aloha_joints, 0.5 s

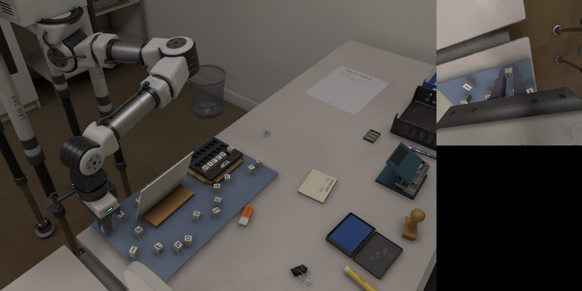R joints -20 97 96 109 -94 -81 10, 633 -265 789, 0 0 -100, -99 15 0, 15. Torso joints 542. Camera 1153 -535 1494, -44 62 -65, 81 58 1
[-0.355, 1.692, 1.683, 1.911, -1.648, -1.421, 0.179, 0.14, 0.542]

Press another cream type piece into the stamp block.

[-0.588, 1.799, 1.620, 2.062, -1.755, -1.418, -0.451, 0.00, 0.543]
